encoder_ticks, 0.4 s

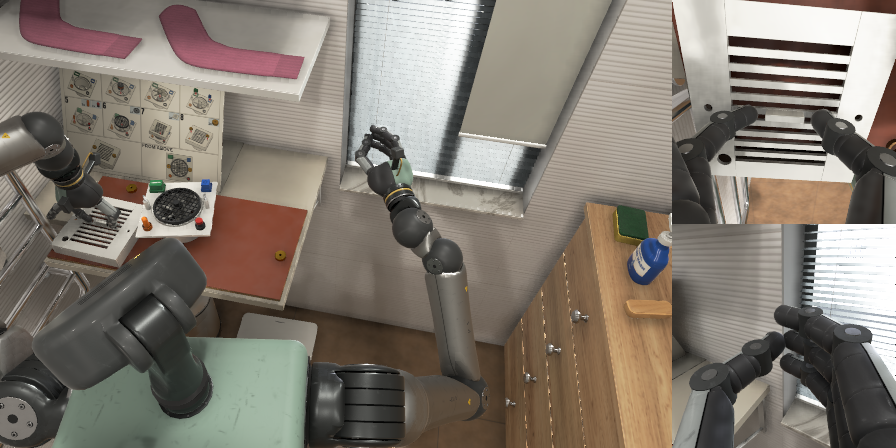R joints 19 37 9 129 -37 -32 149, 635 -260 230, 95 30 10, 30 -95 8, 0, tips 0 -8 144, 23 2 146, 0 6 147, -23 2 146. L joints 142 49 -138 104 -72 25 -146, 533 349 57, 10 -2 -99, -23 -97 -1, 43, tips 0 31 145, 23 -101 131, 0 -29 147, -23 -102 129. Torso joints 564. Base. Camera -184 -181 944, 63 -1 -77, 2 -100 2
2262,2468,2154,3521,1623,1682,3742,0,0,-8,144,23,2,146,0,6,147,-23,2,146,3662,2603,476,3237,1231,2336,390,43,0,31,145,23,-101,131,0,-29,147,-23,-102,129,564,0,0,2048

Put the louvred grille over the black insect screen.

2262,2468,2154,3521,1623,1682,3742,0,0,-6,143,23,2,146,0,3,145,-23,2,146,3661,2602,476,3237,1233,2336,392,35,0,27,145,23,-103,129,0,-24,147,-23,-103,129,564,0,0,2048
